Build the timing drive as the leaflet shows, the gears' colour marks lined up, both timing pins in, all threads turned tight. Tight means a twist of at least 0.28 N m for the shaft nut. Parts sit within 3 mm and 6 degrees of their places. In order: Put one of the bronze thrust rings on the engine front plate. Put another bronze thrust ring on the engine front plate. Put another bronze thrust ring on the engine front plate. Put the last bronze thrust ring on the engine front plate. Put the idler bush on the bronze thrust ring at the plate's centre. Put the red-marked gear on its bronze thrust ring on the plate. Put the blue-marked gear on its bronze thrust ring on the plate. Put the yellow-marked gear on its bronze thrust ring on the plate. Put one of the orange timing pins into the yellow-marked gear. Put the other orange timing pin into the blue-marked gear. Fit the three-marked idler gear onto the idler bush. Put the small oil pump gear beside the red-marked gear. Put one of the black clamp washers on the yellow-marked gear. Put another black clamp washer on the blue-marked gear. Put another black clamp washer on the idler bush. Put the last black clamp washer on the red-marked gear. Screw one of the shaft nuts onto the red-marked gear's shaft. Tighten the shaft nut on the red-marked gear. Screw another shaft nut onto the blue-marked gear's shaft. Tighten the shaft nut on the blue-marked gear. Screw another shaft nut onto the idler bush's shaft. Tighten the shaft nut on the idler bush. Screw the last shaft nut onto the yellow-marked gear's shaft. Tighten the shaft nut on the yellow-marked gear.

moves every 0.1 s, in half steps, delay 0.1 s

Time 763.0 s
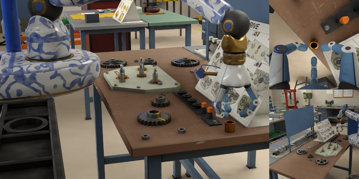C517 R562604523500600500579500561040t500472633i524514633m475514633e505509570

hold
R501514502
R499532503
R499542503
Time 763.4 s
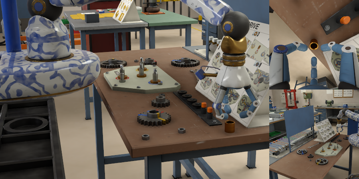C517 R562606523500600500579500561040t500472633i524514633m475514633e505509570

R498542501t500503500i497498500m503499500
R498534501t500505500i495497500m505498500
R498522501t500505500m505498500
Ri495497500m505497500
